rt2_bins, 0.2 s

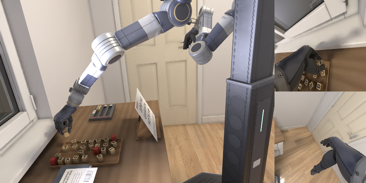R 422 -165 335, 0 0 -100, 100 0 0, 96, tips 15 -12 123, 21 106 124, 4 106 125, -13 107 122, -28 104 102. L 337 695 76, 1 2 -100, 9 -100 -2, 5, tips 15 -32 124, 15 -62 125, 7 -44 67, -10 -40 59, -21 -41 54. Base. Camera -587 724 550, 85 -40 -34, -46 -88 -10

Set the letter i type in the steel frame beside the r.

0 128 128 128 128 128 128 0 128 128 128 128 128 128 128 128 128 128 128 128 128 128 128 156 102 136 131 127 109 255 128 128 128 128 128 128 128 128 127 129 127 127 128 128 127 128 128 128
